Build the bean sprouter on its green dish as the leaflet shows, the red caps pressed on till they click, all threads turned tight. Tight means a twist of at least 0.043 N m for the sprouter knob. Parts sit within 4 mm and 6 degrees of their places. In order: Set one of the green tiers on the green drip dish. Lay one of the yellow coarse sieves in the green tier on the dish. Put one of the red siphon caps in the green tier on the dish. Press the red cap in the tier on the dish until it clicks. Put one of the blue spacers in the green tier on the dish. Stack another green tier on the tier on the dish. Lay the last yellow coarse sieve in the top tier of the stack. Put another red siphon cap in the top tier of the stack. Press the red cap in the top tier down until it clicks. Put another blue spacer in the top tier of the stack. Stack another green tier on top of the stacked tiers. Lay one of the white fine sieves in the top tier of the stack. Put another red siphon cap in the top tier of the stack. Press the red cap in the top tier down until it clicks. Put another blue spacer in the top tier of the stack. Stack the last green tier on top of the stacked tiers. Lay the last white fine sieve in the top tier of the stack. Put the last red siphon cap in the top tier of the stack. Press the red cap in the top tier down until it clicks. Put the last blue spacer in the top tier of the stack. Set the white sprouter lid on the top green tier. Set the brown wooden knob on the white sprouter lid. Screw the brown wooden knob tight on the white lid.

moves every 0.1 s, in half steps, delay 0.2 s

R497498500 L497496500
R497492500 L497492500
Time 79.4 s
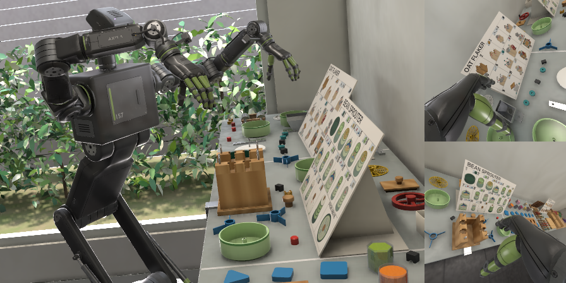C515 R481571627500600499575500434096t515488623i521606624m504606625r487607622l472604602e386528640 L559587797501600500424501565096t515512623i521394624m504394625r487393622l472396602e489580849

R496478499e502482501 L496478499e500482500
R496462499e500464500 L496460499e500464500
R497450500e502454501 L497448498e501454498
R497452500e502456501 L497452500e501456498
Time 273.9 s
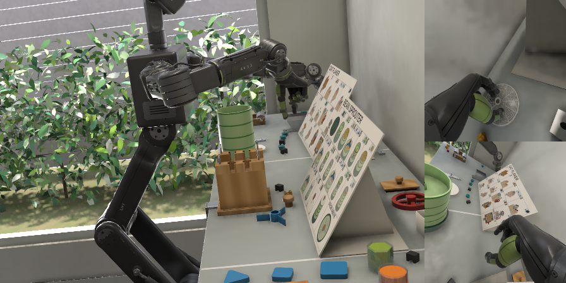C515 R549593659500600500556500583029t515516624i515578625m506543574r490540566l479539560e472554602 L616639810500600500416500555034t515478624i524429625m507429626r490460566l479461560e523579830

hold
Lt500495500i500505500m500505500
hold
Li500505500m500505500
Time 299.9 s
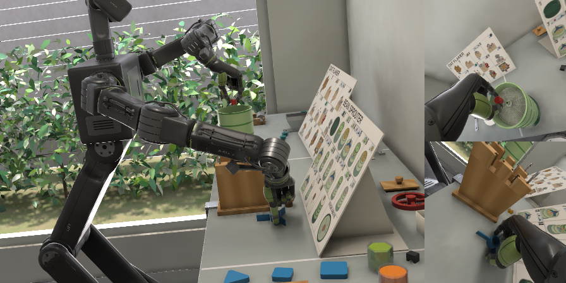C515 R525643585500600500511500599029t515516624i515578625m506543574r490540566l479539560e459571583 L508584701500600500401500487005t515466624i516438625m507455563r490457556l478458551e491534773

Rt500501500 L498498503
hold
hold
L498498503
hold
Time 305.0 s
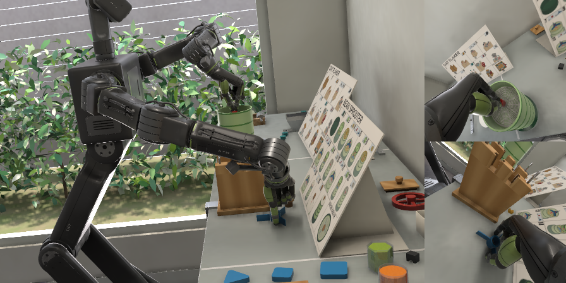C515 R524643585500600500511500599028t515517624i515577625m506543574r490540566l479539560e459571583 L509590699501600500401501488000t515460625i517449625m507457572r490460564l479461557e493537773

L498526503m500500498
Rt500499500 L498530503l500500499
L498532503i501506498r500499499
hold
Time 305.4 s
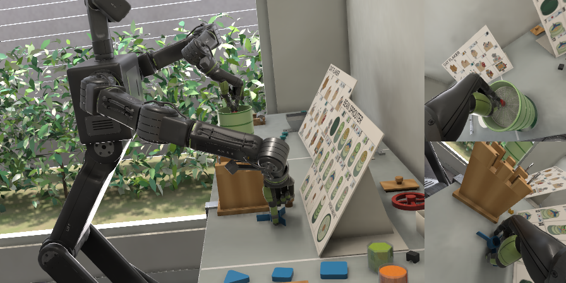C515 R524642585500600499511500599028t515517624i515577625m506543574r490540566l479539560e459571583 L509591699501600499401501488000t514461624i517449626m507457569r490459562l479460556e493538773

Rt501499500
hold
L498528503i501506498
L498512503t501498499i500501499m500500501r500501501l500500501
Rt501499501 L498494503t501507500i499491501m500500504r500501503l500500502
Rt501499501 L498488503t501512500i498483501m500500505r500501505l500500503
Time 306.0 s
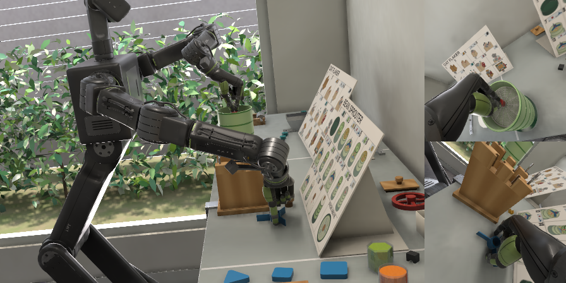C515 R524642586500600499511501599029t515516624i515577625m506543574r490540566l479539560e459571583 L509591699501600499401501488000t514461624i517449626m507457568r490458561l478460555e493538773

L498486503t501512500i499485500m500500504l500500502
Rt499499500 Li499492499l500500502
Rt498499500 L496496502t500503500
L496498502l501501501
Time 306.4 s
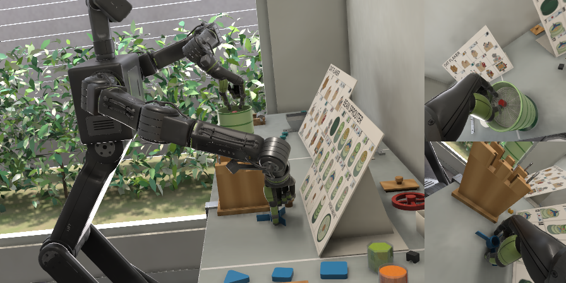C515 R525642585500600499511501599028t517517625i515577625m506543574r490540566l479539560e459571583 L509589699500600500401500488012t515472624i515434626m507457574r490460566l478460558e493537773

L496500502l501501501e498494499
Rt498498500 L499508502
L499518502
L499522502
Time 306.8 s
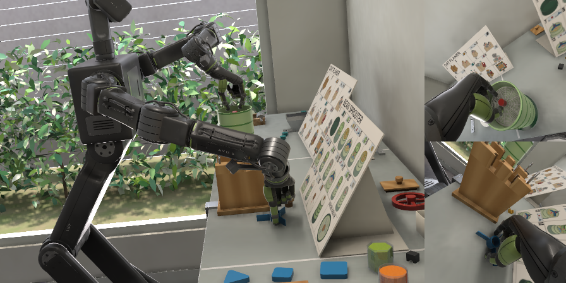C515 R524642585500600499511501599028t516517625i515577625m506543574r490540566l479539560e459571583 L509589699500600500401500488014t515474624i515433625m507457574r490460566l479461559e492537773

L498520503
L498510503
hold
hold
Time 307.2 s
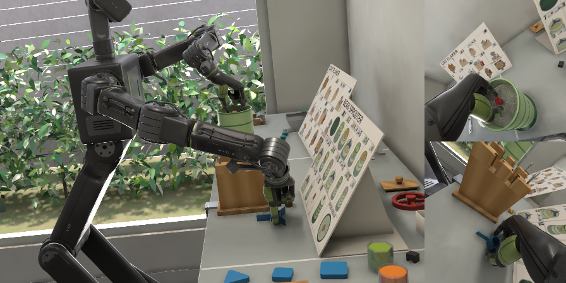C515 R524642585500600499511501599028t516517625i515577625m506543574r490540566l479539560e459571583 L509594699500600500401500488014t515474624i515433625m507457574r490460566l479461560e493539772

Rt497498499 Lt500495500i500505500
hold
Lt500495500i501505500
Lt500496500i501505500
Lt500501500i501505500
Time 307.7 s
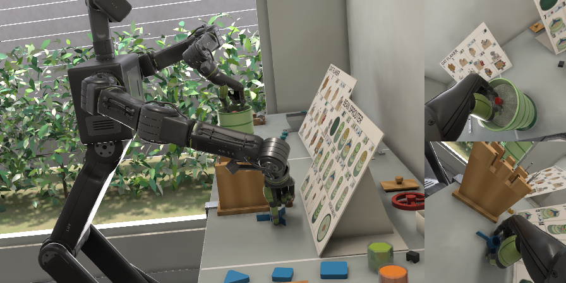C515 R524643585500600499511501599029t514516624i515577625m506543574r490540566l479539560e459571583 L509594699500600500401500488008t515470624i515437625m507457574r490460566l479461560e493539772

Lt500497499i500503499
Rt500499501 Lt501492498i501506498m500500498r500500498l500500498
Lt501488497i501508497m500500497r500500497
L497498500i501509497m500500497l501500497
